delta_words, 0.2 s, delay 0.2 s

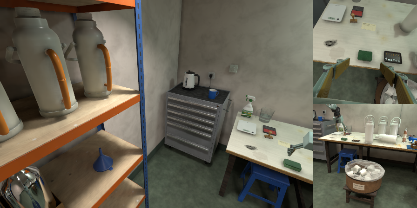R 981 768 733, 23 91 35, 84 0 -54, 122. Base. Camera 934, 0 45 89, 100 0 0

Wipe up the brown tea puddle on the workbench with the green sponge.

done
